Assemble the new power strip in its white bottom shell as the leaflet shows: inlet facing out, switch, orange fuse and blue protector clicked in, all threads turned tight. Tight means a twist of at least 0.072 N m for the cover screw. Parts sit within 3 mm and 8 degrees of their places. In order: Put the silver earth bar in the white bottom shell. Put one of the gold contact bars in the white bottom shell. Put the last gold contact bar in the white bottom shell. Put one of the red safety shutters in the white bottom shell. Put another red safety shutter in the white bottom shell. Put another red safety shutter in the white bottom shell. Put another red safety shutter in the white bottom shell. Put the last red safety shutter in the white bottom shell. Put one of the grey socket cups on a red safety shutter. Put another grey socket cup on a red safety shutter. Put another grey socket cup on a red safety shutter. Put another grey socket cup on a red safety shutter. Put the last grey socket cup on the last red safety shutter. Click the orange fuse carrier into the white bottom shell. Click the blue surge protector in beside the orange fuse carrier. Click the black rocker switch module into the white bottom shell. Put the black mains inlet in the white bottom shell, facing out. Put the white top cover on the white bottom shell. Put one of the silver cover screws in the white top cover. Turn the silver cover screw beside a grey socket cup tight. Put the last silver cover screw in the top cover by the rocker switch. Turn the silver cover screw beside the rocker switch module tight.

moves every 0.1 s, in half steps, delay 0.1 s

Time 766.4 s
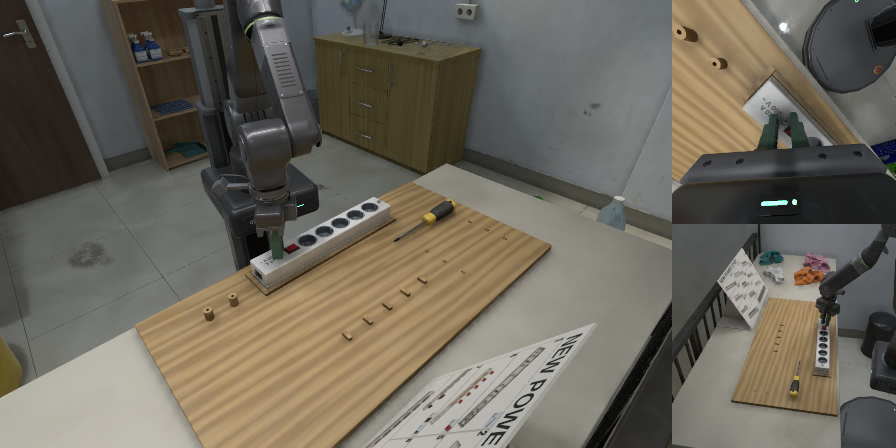C535 R469624402500600500497500600016e463489453

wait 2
R500480500
R500462500
R498446499
R493434497500500500540
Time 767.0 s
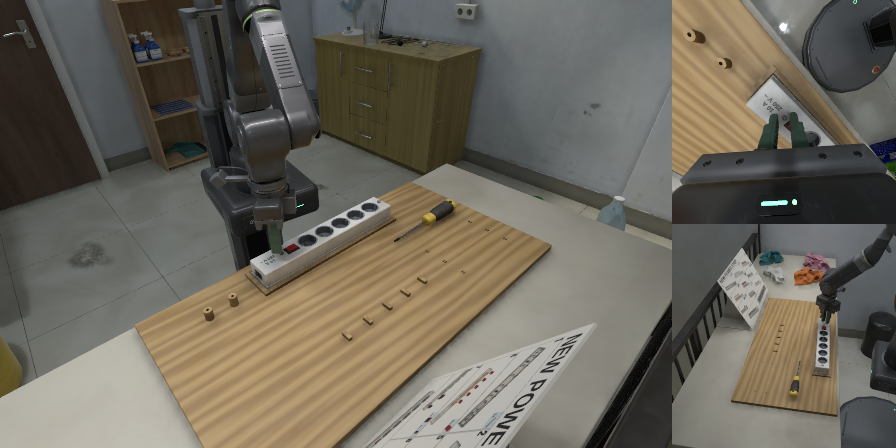C535 R469617401500600500497500600016e461487459

R485418489500500500540
R477408483500500500540
R474402480500500500540
R474406480500500500527
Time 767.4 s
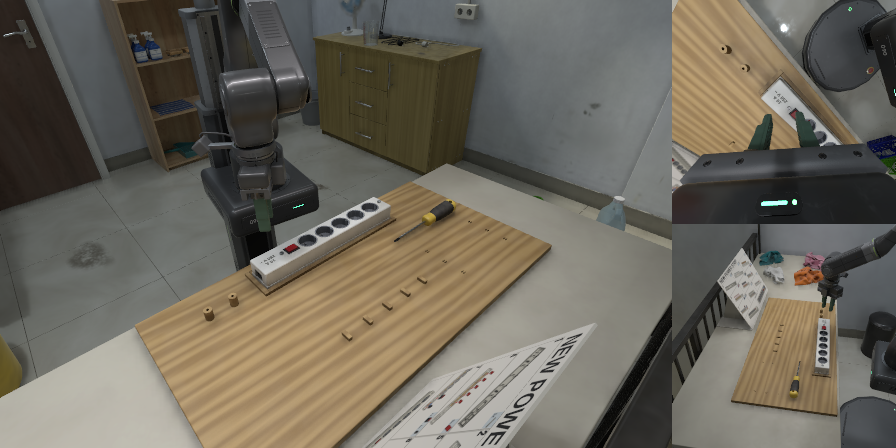C535 R465598398500600500497500600054e454483470

R479426484
R485450489
R494476495
R498492499
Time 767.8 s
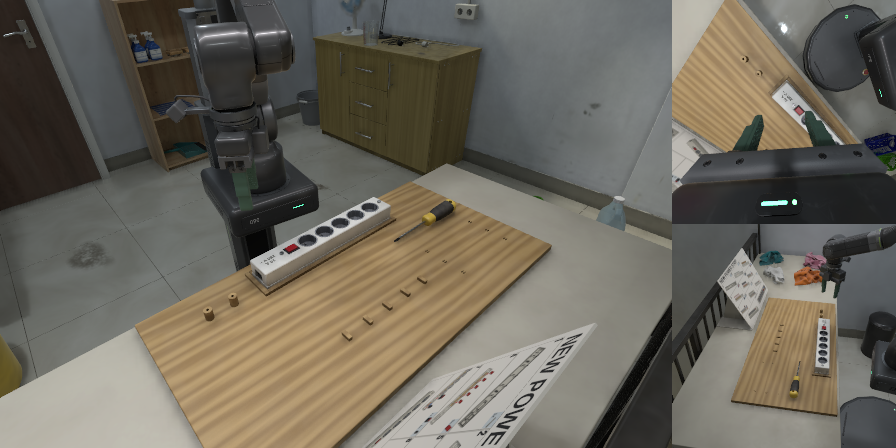C535 R461586395500600500497500600060e452482474

hold
hold
hold
hold
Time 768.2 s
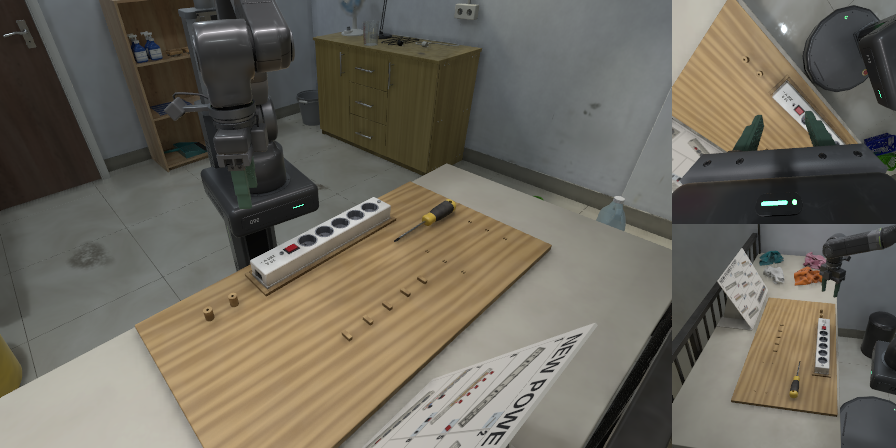C535 R461586395500600500497500600060e452482475

hold
hold
hold
hold
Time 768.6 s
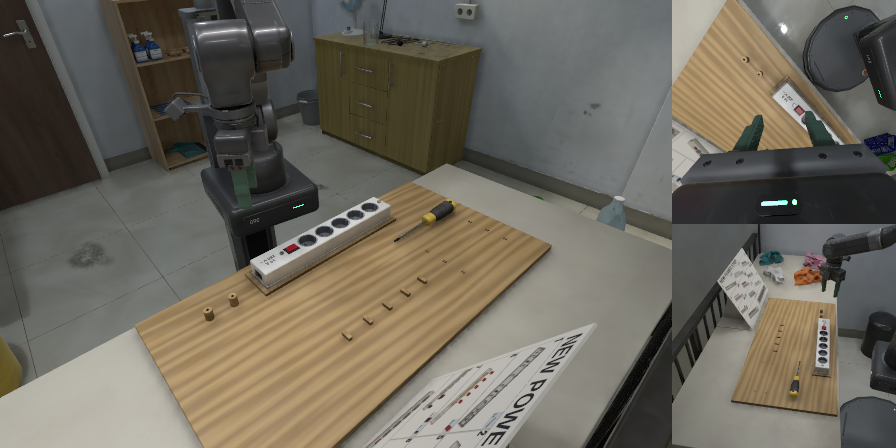C535 R461586395500600500497500600060e452482475

done
